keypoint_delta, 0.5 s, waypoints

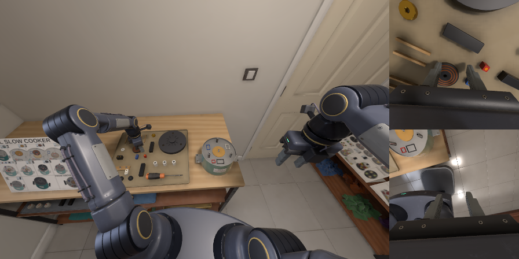R 296 370 200, 0 100 0, 99 0 -11, 48. L -344 698 486, 0 100 0, 44 0 -90, 51. Base. Camera 1592, 0 74 68, 100 0 0

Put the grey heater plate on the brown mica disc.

R501500499499500501499500501 L465487506512500478491500521 B500500500
